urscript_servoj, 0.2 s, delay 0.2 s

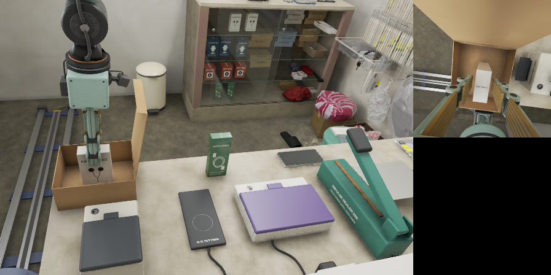R joints -8 35 144 7 5 2, 464 62 128, -7 0 -100, -1 -100 0, 51. Torso joints 264. Camera 544 -611 679, 25 76 -61, 96 -25 9
servoj([-0.1340, 0.6167, 2.5163, 0.1196, 0.0790, 0.0274])
rq_move(181)
set_torso([0.264])

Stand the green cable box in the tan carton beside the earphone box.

servoj([-0.1333, 0.5467, 2.5067, 0.0609, 0.1582, 0.0858])
